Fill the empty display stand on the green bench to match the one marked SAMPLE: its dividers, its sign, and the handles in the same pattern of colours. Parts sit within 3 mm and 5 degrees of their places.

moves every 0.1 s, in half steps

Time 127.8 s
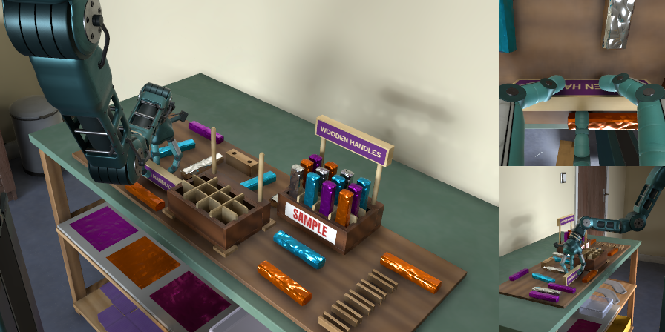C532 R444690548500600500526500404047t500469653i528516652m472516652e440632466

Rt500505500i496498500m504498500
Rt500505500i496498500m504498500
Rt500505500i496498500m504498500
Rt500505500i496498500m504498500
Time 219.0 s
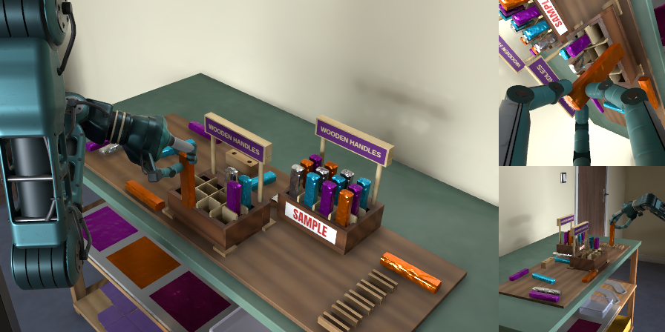C532 R469640480550571549414535538023t500478652i512507650m480512652e431630397

Rt499514494m515484490
Rt499514494m515484491
Rt499514494m515484491
Rt499514494m515484490
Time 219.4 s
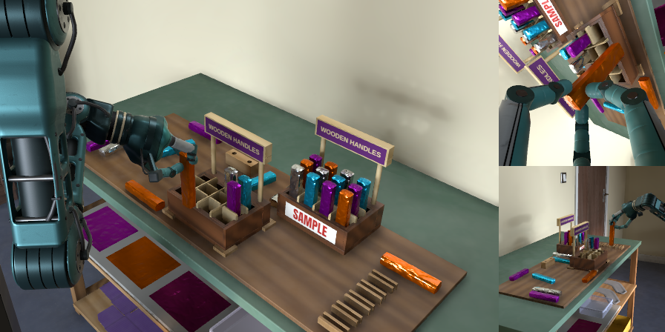C532 R469640480550572549414535538023t500478652i512507650m480512652e431630397

R512504499498500500500t499514494m515484490 B500500500
R527512493492500501500t499514494m515484490
R542512495490500501500t499514494m515484490
R551504508t499515493m516483489
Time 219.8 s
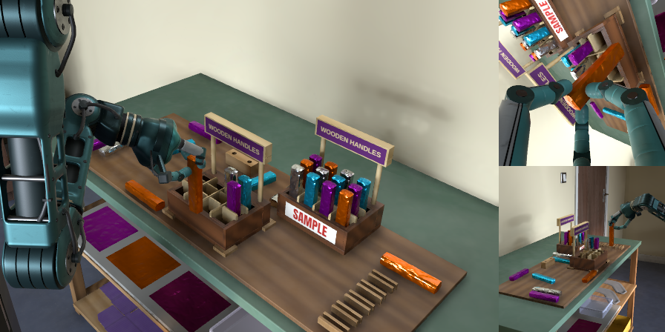C532 R475642479549574545414536536023t500478652i512507650m480512652e427630398

R555500522502500500500t499517492i497499499m518482488
R556502534508500497500t499519491i495498498m520481486
R542512532510500497500t499519490i494497497m520480486
R520530516t499518491i495498497m518481487
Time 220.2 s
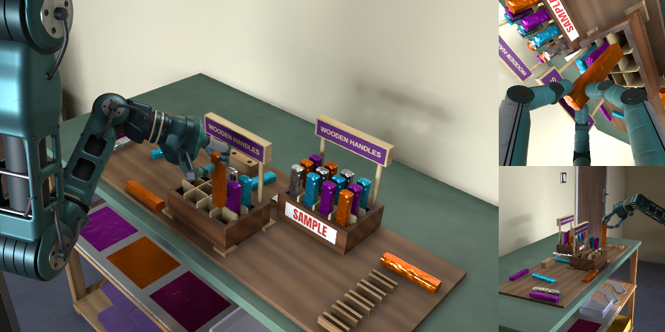C532 R486644485550572548414535537023t500478652i512507650m480512651e423632405

R504532504t499518492i496498498m518481487
Rt499512495i501501501m513485492
R498502498t499512495i501501501m513485492
Rt499514494i501501501m514484491
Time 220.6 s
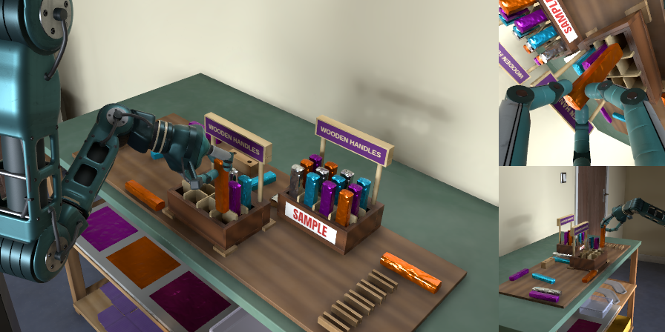C532 R486648485550571549414535537023t500477652i512507650m480512652e422631404

Rt499515493m515484490
R500502502t499515494m515484491
Rt499514494m515484491
R500504500500500498500t499514494m515484491
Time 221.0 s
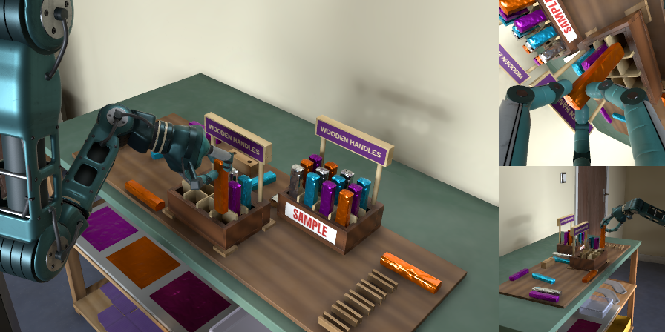C532 R486648485550572549414535537024t500478652i513507651m480512652e422631404

R500504500t499514493m515484490
R498506500t499514493m515484490
R498508500t499514493m515484490
R500508500t499514494m515484491
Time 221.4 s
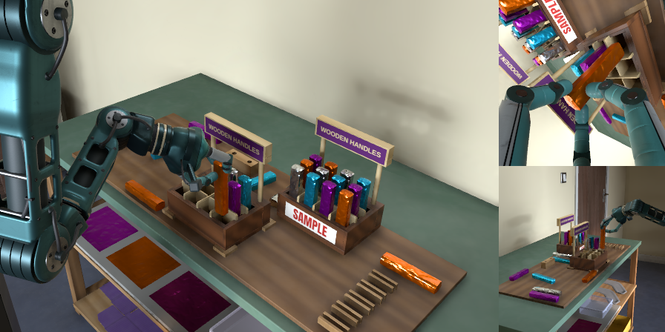C532 R486649485551571549414536537024t500478652i513507651m480512652e422631403

R500508500t499514494m515484490
R502508500t499514494m515484490
R502508502t499514494m515484491
R502508502t499514494m515484491
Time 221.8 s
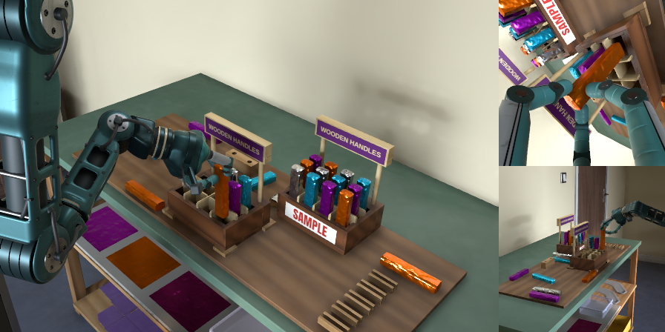C532 R486651485551571549414536537024t500478652i513507651m480512652e422631403

R502506502t499514494m515484491
R502506502t499514494m515484490
R502508504t499514494m515484490
R502508502t499514494m515484490
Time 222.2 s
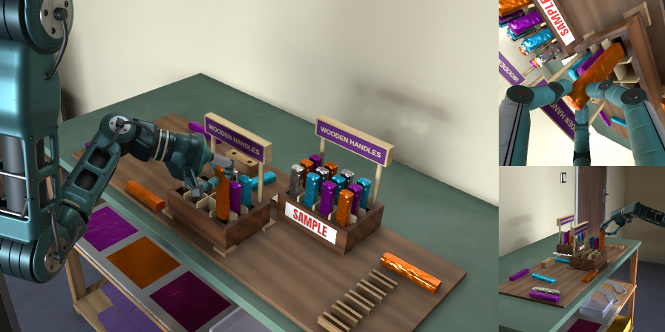C532 R487653486551571548414536537024t500478652i513507651m480512652e422631403

R500508500t499514494m515484491
R500508500t499514494m515484491
R500508500t499514494m515484491
R500506500t499514494m515484490
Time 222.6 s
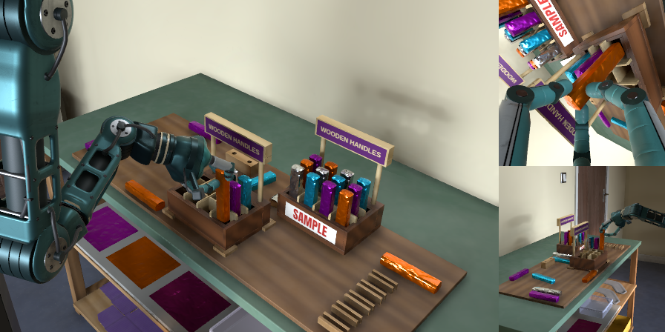C532 R487655486551571549414536537024t500478652i513507651m480512652e422631403

R498506498t499514494m515484490
R498506498t499514494m515484490
R498506498t499514494m515484491
R500504498t499514494m515484491
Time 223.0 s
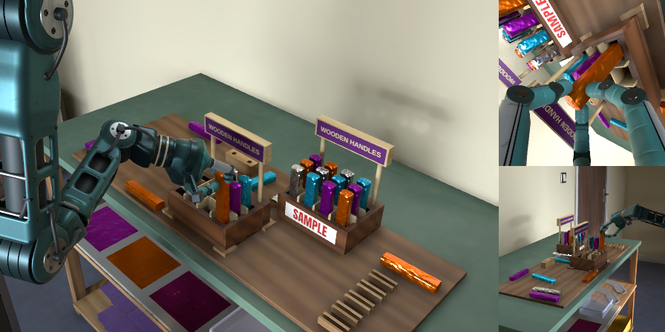C532 R487656486551571549414536537024t500478652i513507651m480512652e422631402

Rt499514494i491495494m516486491
Rt500509497i496498497m510491495
Ri499500499m510489495
Rt499512495i499500500m512488493
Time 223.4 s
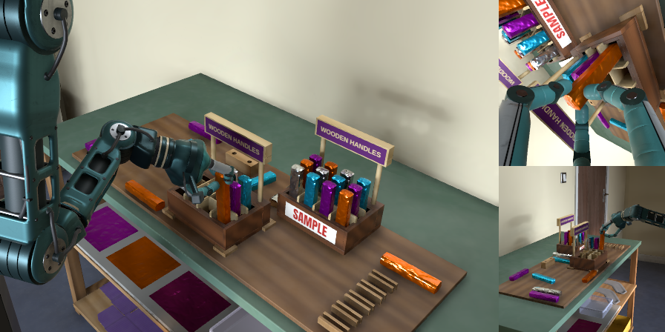C532 R487656486551571548414536537022t500477652i510506649m479512652e422631402

R500504500t499514494i498499499m514486492
R500512500498500502500t499514494m514486492
R500522500t499513494m514486491
R500530500t499513494m514486491
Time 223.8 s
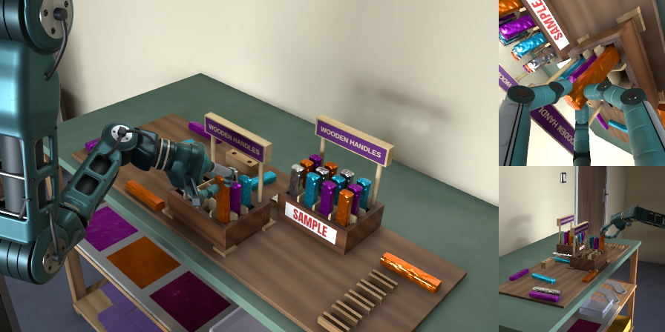C532 R487658486550572548414535537022t500477652i510506649m480512652e422631402

R500532498t499514494m514486491
R500530498t499514494m514486491
R498526500498500502500t499514494m514486491
R498520500t499514494i499499500m514485491
